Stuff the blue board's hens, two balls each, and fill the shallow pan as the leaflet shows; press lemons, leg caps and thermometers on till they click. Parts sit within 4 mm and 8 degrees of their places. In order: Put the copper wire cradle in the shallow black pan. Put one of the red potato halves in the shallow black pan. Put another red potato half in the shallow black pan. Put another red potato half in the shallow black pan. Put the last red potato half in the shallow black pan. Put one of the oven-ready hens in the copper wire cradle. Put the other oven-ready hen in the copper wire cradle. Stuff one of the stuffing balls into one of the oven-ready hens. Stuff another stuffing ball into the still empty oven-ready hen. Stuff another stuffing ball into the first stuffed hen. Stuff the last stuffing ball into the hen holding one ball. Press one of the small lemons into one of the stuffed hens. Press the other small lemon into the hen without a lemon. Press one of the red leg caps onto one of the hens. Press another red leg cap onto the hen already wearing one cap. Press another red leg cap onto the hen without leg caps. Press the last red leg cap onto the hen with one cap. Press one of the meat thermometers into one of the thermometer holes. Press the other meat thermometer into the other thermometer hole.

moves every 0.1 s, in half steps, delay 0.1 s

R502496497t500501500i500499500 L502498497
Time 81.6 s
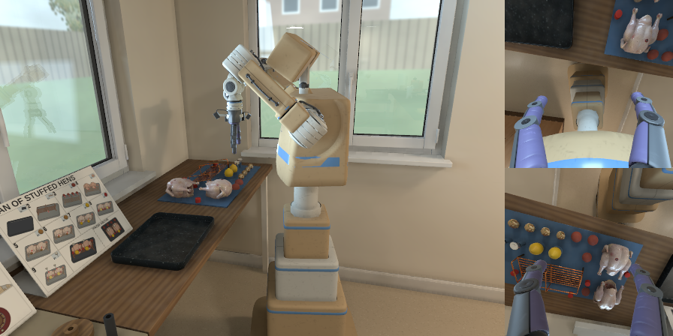C519 R476605659500600500493500400126t500426646i500574647e517520691 L483590580500600500508500600126t500575646i500426647e493510525

R504498497t500512500i500488500
hold
Rt500510499i500489499
R501498498t500507499i500490499
Rt500506500i500489500
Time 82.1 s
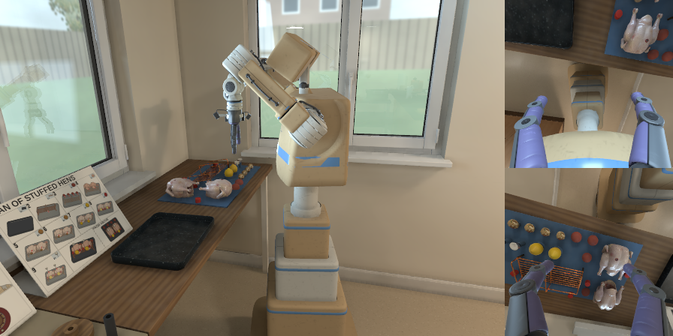C519 R476605659500600500493500400105t500438646i500560647e517520691 L483590580500600500508500600126t500575646i500426647e493510525

Rt500506500i500488500
Rt500506500i500488500
Rt500507500i500488500
R504496497t500508500i500488500
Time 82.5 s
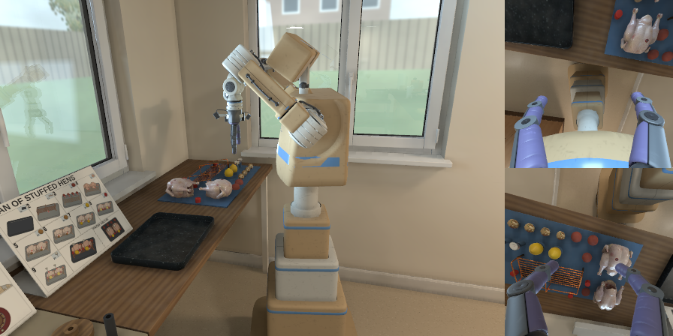C519 R476605659500600500493500400083t500446646i500546647e517520691 L483590580500600500508500600126t500575646i500426647e493510525

R505494496t500508500i500488500
Rt500508500i500488500
R503496495t500508500i500488500
Rt500508500i500488500
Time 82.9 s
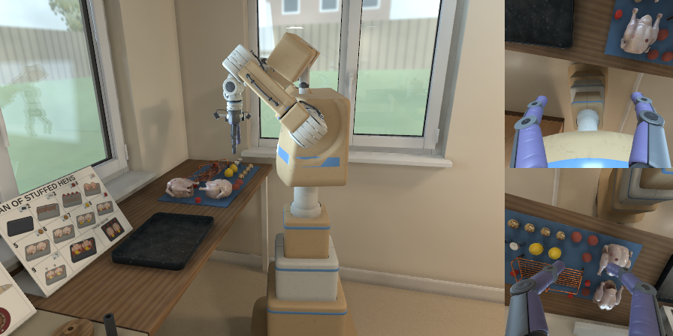C519 R476605659500600500493500400059t500456646i500532647e517520691 L483590580500600500508500600126t500575646i500426647e493510525

Rt500512500i500488500
Rt500512500i500493500
Rt500512500i500495500
Rt500512500i500496500
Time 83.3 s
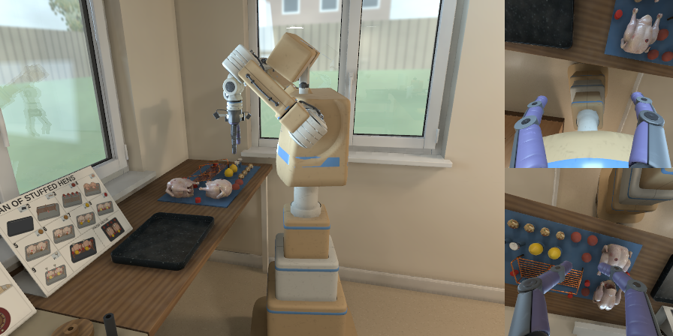C519 R476605659500600500493500400034t500470646i500520647e517520691 L483590580500600500508500600126t500575646i500426647e493510525

R504490497t500507500i500497499e495506504 L504492497
R504480497t500510497i500482494e491508511 L504480497e498486503
R501468498t500503500i500498500e487500511 L504468497e498474503
R501456498t500510497i500486495e488492509 L502458497e501464503
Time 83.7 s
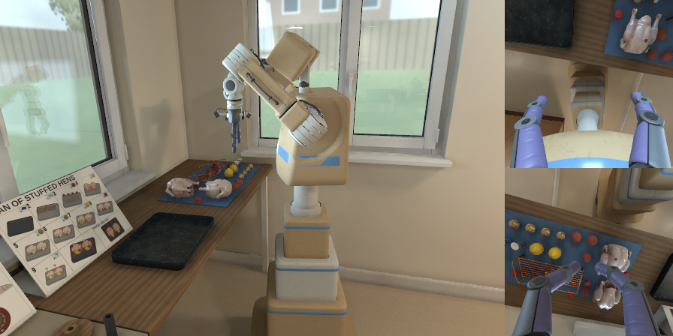C519 R477602659500600500493500400012t500482645i500511644e516521693 L483587580500600500508500600126t500575646i500426647e493507525

R502444497t500500502i500508503e491480504 L502446497e505458503
R504448497t500499501e495468502 L502450497e503460504
R504456497e497462498 L504456497e500462504
R502458497e497460498 L504458497e500462504
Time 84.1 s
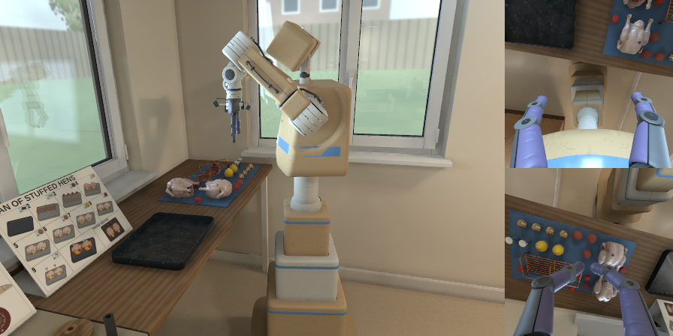C519 R477592659500600500493500400014t500483646i500514646e515514694 L483577580500600500508500600126t500575646i500426647e494497526

R502456497e497460498 L502456497e500462504
R502458497e498462499 L502458497e498464503
R504454497e498458499 L504456497e500462504
R504454497e498458499 L504456497e500460504
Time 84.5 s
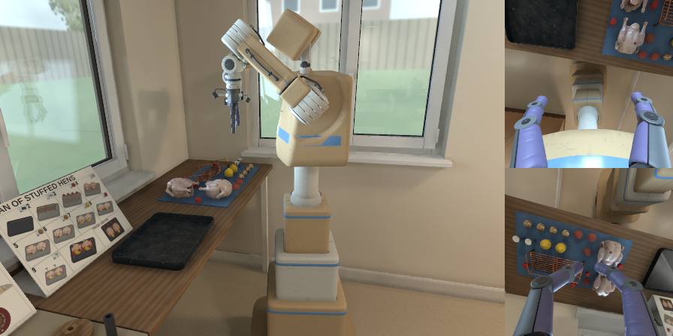C519 R476583659500600500493500400018t500483646i500517647e515505694 L483568580500600500508500600126t500575646i500426647e494489526

R504456497e498458499 L502456497e500460504
R501456498e498460499 L502456497e498462503
R501460498e497462498 L502460497e498464503
R502468497e496464500 L504468497e494468503
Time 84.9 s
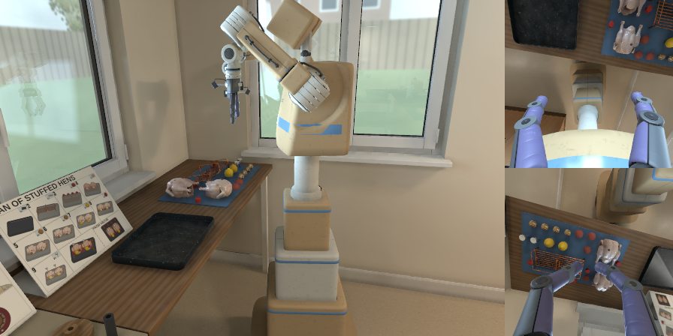C519 R476573659500600500493500400018t500483646i500517647e515496694 L483559580500600500508500600126t500575646i500426647e493480526

R504480497e496478500 L504482497e493482505
hold
L502498497
R502496497
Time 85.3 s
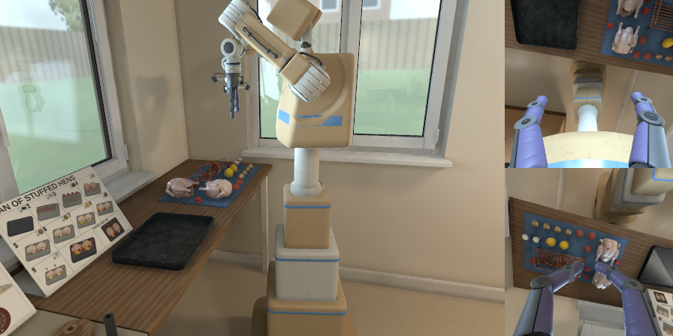C519 R476571659500600500493500400018t500483646i500517647e515493694 L483556580500600500508500600126t500575646i500426647e492477526

hold
hold
B499500503
B497498512
B494496524
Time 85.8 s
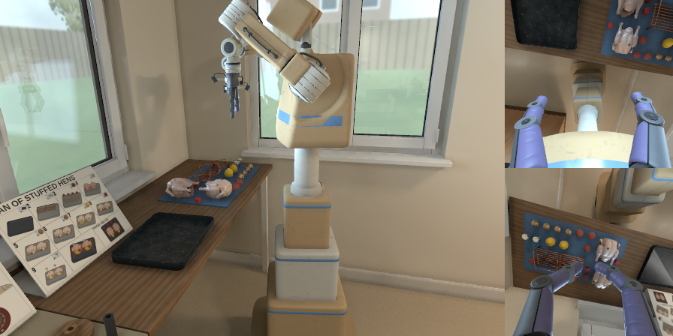C519 R476571658500600500493500400018t500483646i500517647e513493694 L483556580500600500507500600126t500575646i500426647e494477525

B490494537
B487492547
B485490558
B483488565
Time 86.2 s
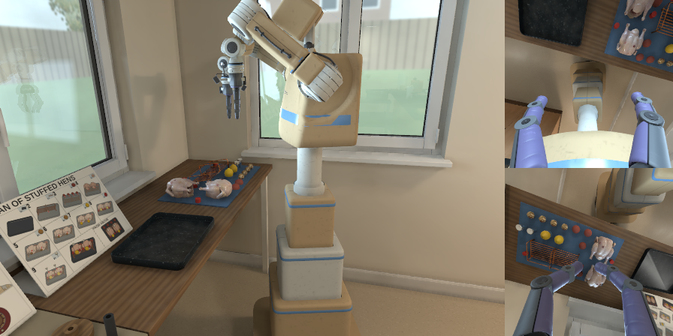C519 R471571651500600500506500400018t500483646i500517647e502493690 L488556574500600500494500600126t500575646i500426647e506477520

B481487570
B480487574
B480487577
B481487574
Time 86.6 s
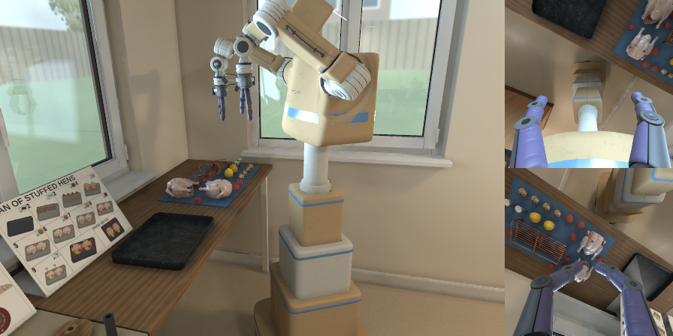C519 R463571636500600500527500404018t500483646i500517647e485493681 L497556565500600500473500596126t500575646i500426647e527477517

B482488570
B483489563
B485490556
B487492548
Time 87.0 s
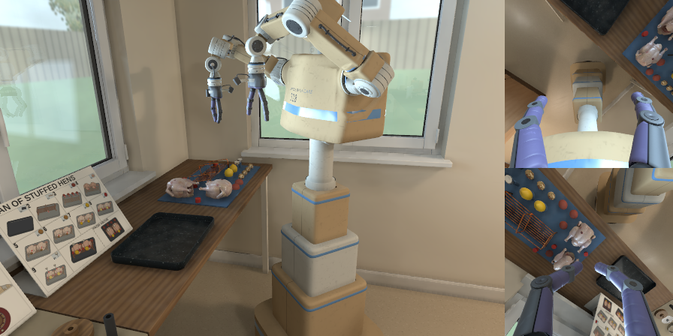C519 R460571623500600500544500410018t500483646i500517647e475493673 L506556559500600500456500590126t500575646i500426647e541477517

B491494535
B494496523
hold
hold
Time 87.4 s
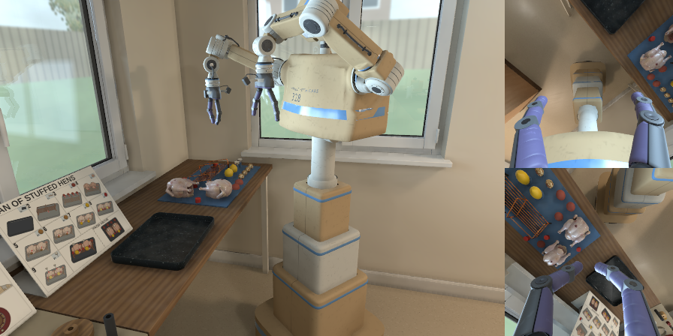C519 R459571614500600500555500416018t500483646i500517647e468493665 L512556556500600500445500584126t500575646i500426647e552477518

hold
B500500500
R504500497498500499500
R504506493496500495500
